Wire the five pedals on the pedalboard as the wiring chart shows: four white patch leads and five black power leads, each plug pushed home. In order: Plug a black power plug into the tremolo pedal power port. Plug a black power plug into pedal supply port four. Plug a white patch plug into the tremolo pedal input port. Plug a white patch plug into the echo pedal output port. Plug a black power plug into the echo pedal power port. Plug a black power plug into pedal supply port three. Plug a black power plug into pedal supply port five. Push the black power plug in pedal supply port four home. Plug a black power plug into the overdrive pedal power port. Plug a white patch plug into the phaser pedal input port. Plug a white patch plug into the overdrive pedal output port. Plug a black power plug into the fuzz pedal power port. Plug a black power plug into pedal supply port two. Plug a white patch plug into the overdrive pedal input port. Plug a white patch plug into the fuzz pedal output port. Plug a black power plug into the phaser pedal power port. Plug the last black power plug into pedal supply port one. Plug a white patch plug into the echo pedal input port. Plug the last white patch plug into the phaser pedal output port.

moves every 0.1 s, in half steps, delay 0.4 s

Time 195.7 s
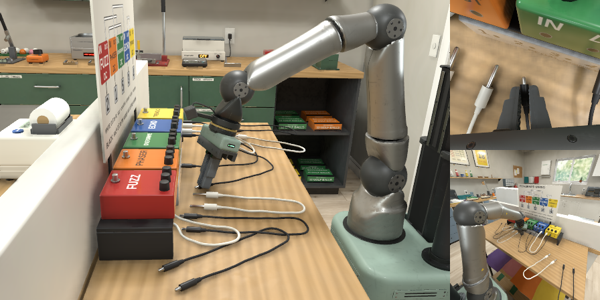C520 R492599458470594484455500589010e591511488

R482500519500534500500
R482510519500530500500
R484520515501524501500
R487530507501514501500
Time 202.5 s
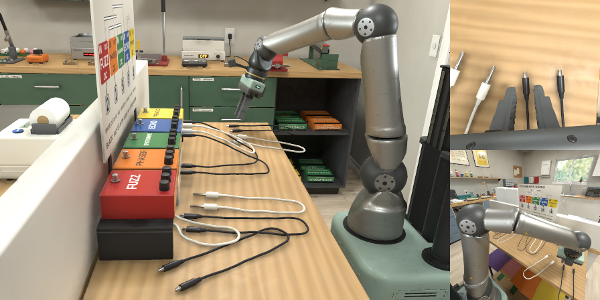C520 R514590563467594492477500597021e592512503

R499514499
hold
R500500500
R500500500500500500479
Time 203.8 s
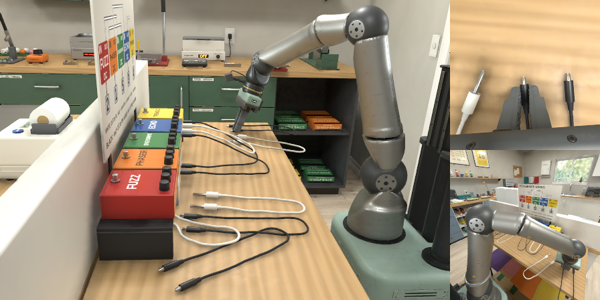C520 R513600563467594492479500598010e587513504

R506430500
R504446502
R503462500
R501480501
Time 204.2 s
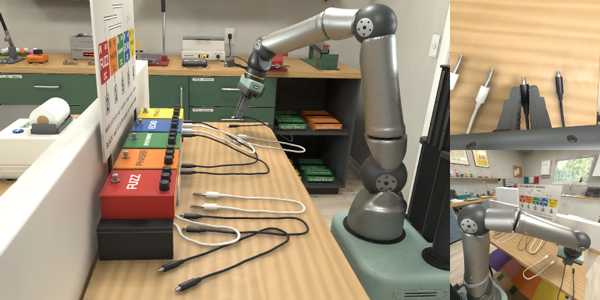C520 R514587564466594493479500598010e592512502

hold
hold
hold
R494500479500502500500
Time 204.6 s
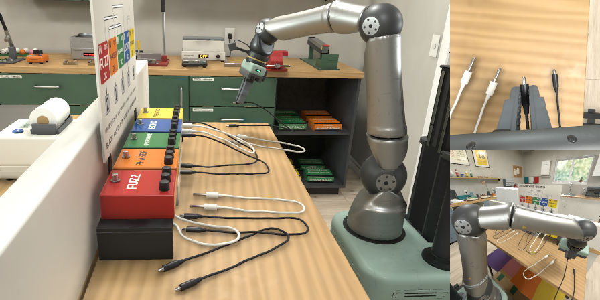C520 R515576564466594493479500598010e595511502

R484500454
R477500429501504499500
R470500410
R466500400500504500500
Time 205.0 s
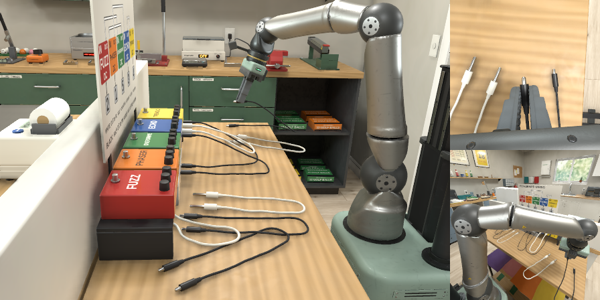C520 R515576563467594492479500598010e595511502

R464500397499506501500
R465500396499506501500
R466500397500504500500
R466500397500504500500
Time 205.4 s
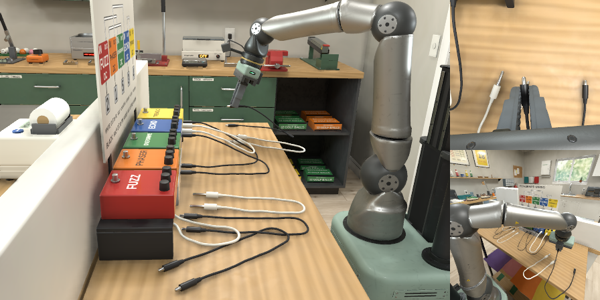C520 R509576546467594494482500598010e601510499

R466500397500504500500
R466500397500504500500
R465500398499504501500
R465506401499506501500
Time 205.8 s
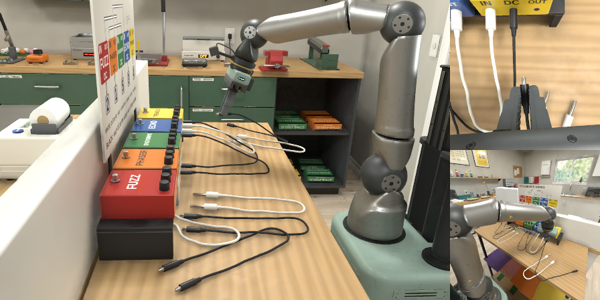C520 R501576523466594495486500599010e605510497

R467516410
R471534428500502500500
R475548450500502500500
R481554471
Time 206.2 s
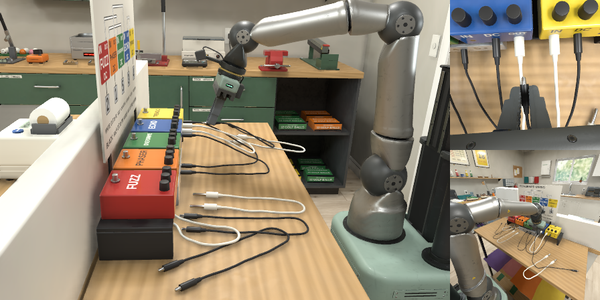C520 R493576500466594497490500599010e603510495

R488554487
R493550496
R493540498
R496522501
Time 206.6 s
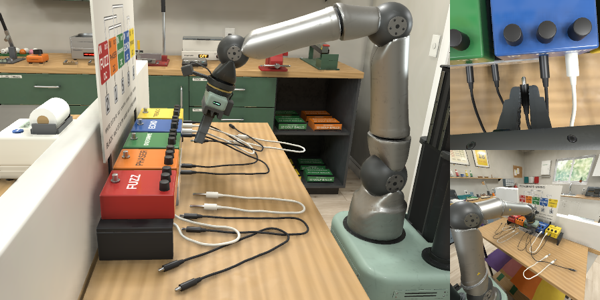C520 R487585486466594498492500600010e596511492

hold
hold
hold
R492500500
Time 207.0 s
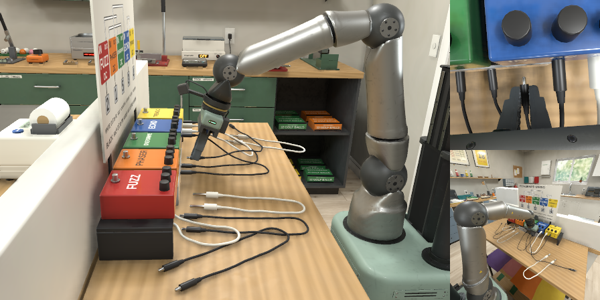C520 R485594485466594497492500600010e591511491

R482500498
R479500498
R479500498
R479500501
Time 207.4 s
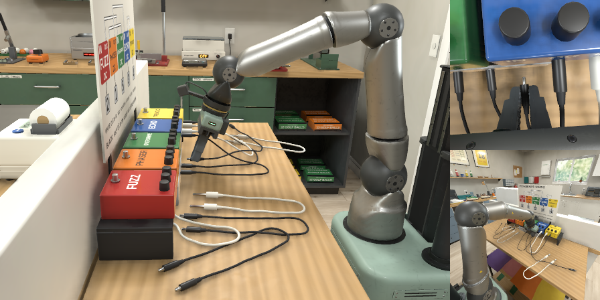C520 R485595485466594497492500600010e591511491

R479500501
R482500501500502503500
R490500501
R494500503
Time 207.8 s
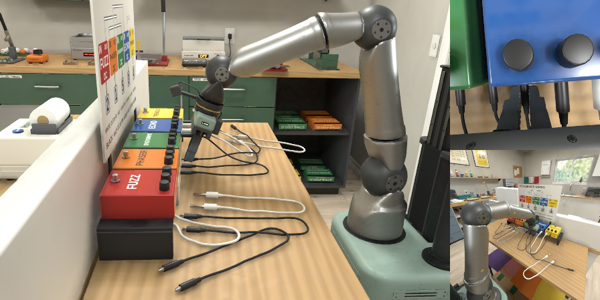C520 R481595485467594497492500600010e587512490

R500500503
hold
hold
hold
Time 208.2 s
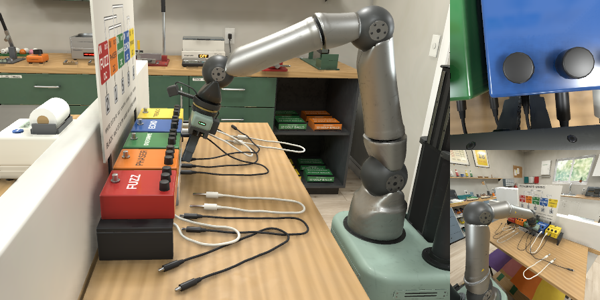C520 R480595485467594497493500600010e585513490

hold
R501498501500500500514
R500498503500500500508
R503498503
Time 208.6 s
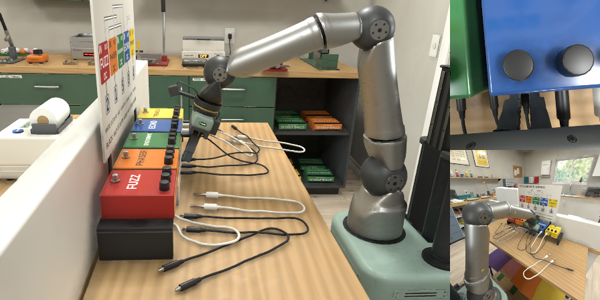C520 R480595485466594497493500600010e586513490

R517492503
R535482502
R549466503
R555452503
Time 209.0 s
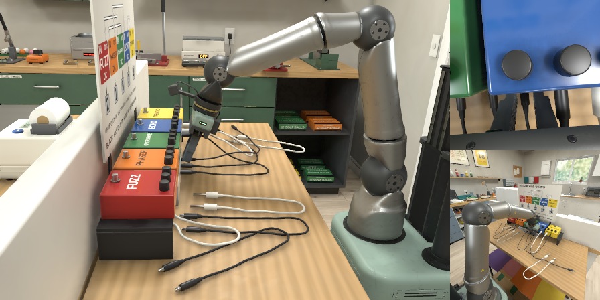C520 R480595485466594497493500600018e586513490

R544436503
R523428498500500497520
R496434476502500487500
R476454457502500479526
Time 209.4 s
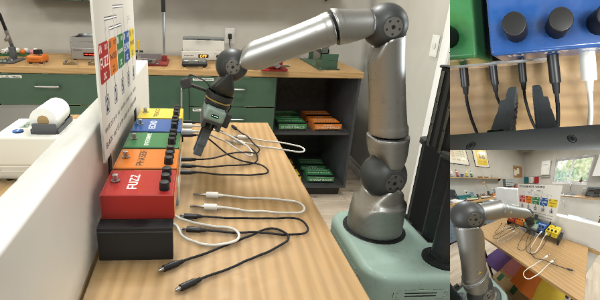C520 R488589486466594497493500600018e594511492

R463500452502500476500
R463540458501500480500
R474552472500500489500
R489540491
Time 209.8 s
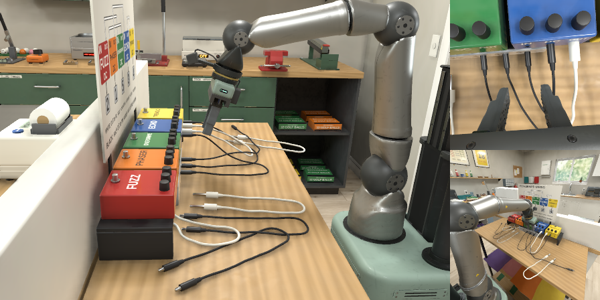C520 R491574482471596498492500600051e600510492

R497522500
hold
hold
hold
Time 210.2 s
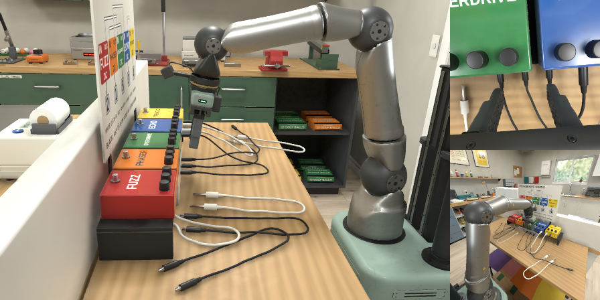C520 R485581475483599499493500600052e584513488

R494510500500500508488
R489524500500500514466
R486538500498500521500
R484548498498500524500
R489544500499500517500
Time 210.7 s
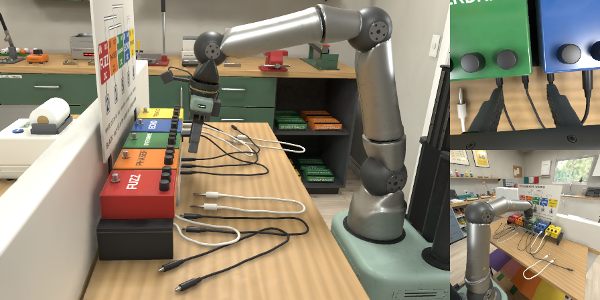C520 R485583475483598499493500600052e584513488

R492536500
R497520500
R500506500
hold
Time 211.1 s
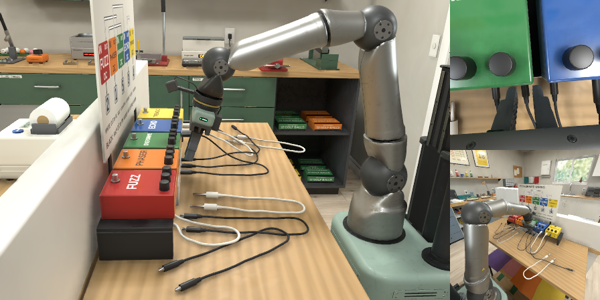C520 R482591475469595498493500600018e587512489

R500500500500500500482
hold
hold
hold
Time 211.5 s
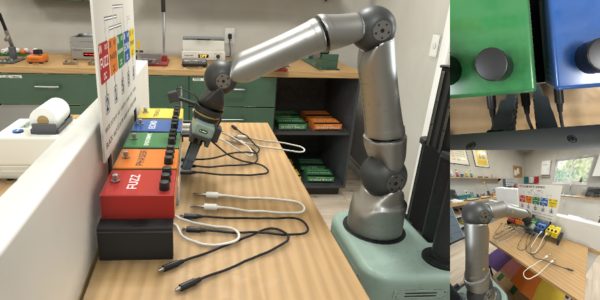C520 R481596475466594498493500600018e586513488

R499498501
R493500501
R487500501
R486500500
hold
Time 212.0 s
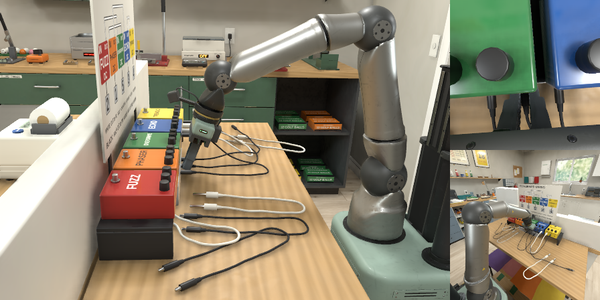C520 R481596475466594498493500600010e586513488

R492500500
R497500500
R499500501
hold
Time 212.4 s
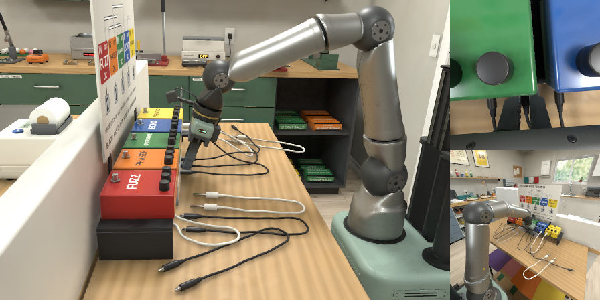C520 R481596475468595498493500600010e584513488

hold
hold
hold
R496498501500500497500
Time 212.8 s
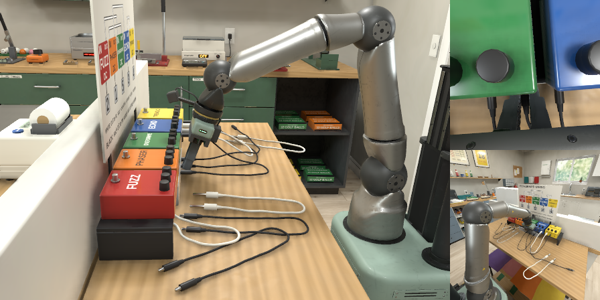C520 R481596475467594498493500600010e585513488

R493498501500500494500
R490498501502500496500
R490498501500500497500
hold
hold
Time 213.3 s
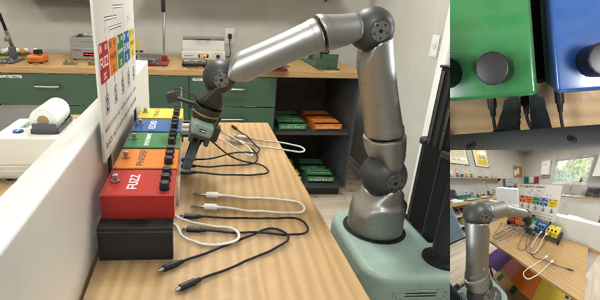C520 R481596475469595497492500600010e585513488

R494500503
R499500501
R500500503
hold
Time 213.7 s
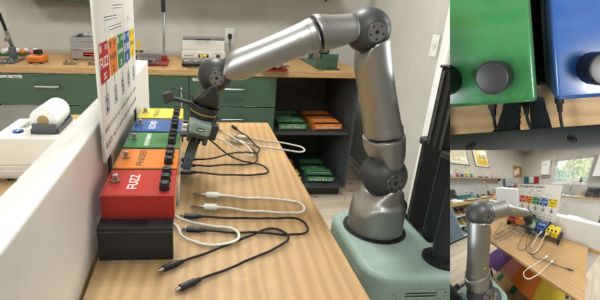C520 R481596475472596497492500600010e583513488

hold
hold
hold
R501498501500502500514
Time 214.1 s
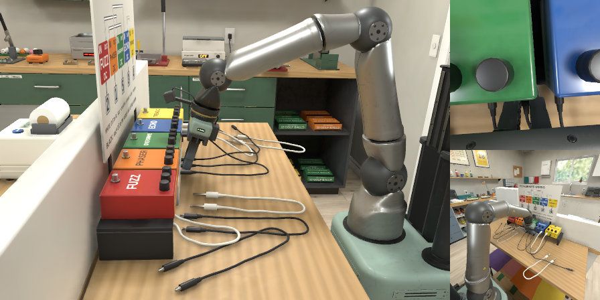C520 R481596475471596497492500600010e583513488

R501498501500502500508
R500500500
hold
R501490501
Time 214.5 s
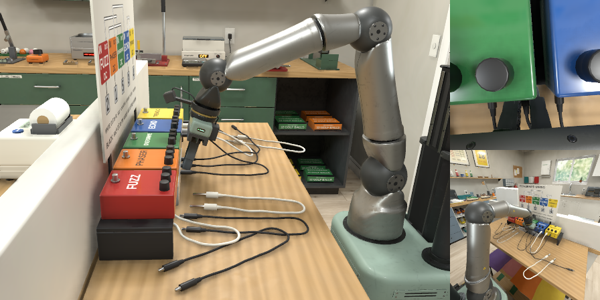C520 R481596475471596497492501600012e584513488

R504468502
R508444506
R512426513500506500500
R520426536500514500500
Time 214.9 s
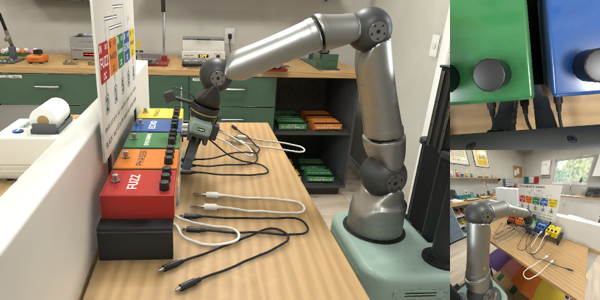C520 R481596475471596497493500600018e584513488

R525444564500524500500
R529466583501532501504
R530486590501534501500
R530496596501536501497
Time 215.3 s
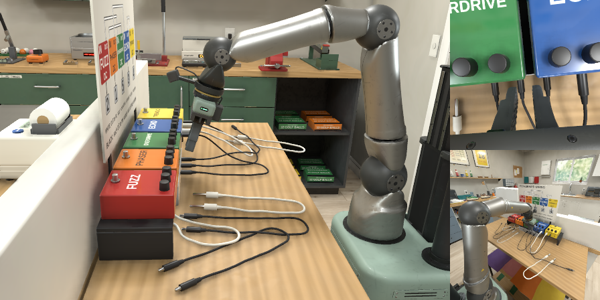C520 R483582477470596498496501600018e588512489

R528500597500538500500
R528500594500536500500
R530502596501536501500
R531500594501536501500
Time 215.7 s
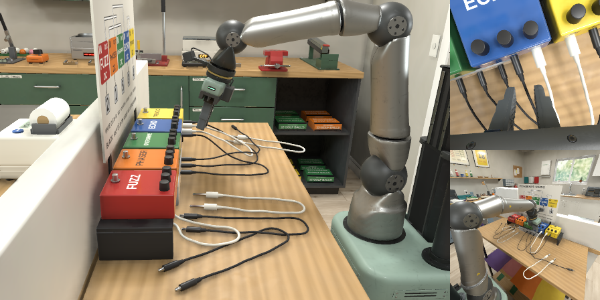C520 R490576496470595506520500598022e596510492

R531500594501536501500
R530500596501538501504
R530500596503536500500
R528500597503536500497
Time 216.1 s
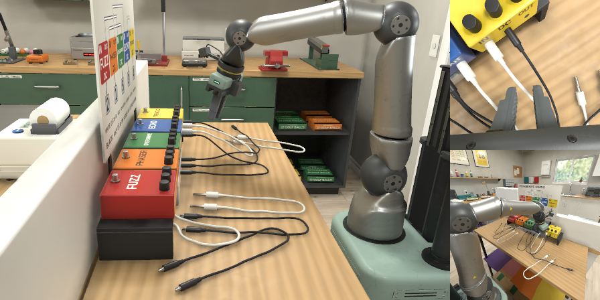C520 R496576518472595514547501588019e601510495

R528500594501536501500
R531502594501536501500
R530502596503536500500
R526516591503534500500
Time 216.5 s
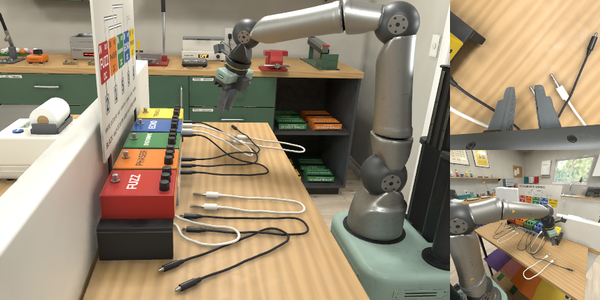C520 R503576539477595523570500572022e602510496

R522538581501530501500
R515550560500522500504
R506550530
R500536508
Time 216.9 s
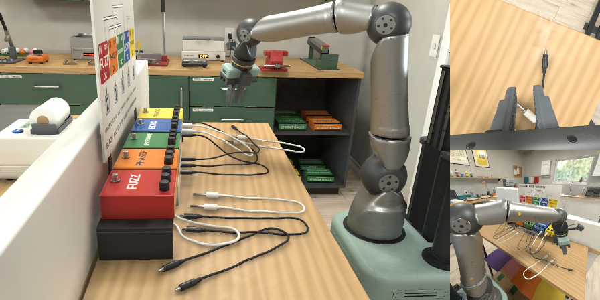C520 R509577560483594529587500549020e598510498

R499514501501500501497
hold
hold
hold
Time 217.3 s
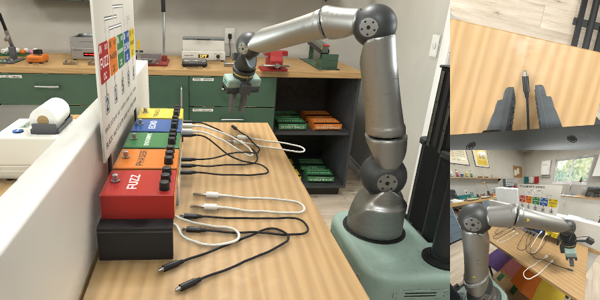C520 R512587571487594531593500538024e591512500

R500500500
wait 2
R499514501
R498530504
R497542506
R498548507
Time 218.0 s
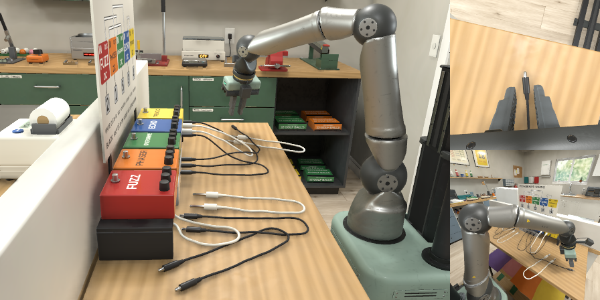C520 R512588571487594531593500538021e591512500

R497540506
R498528504
hold
R500504500
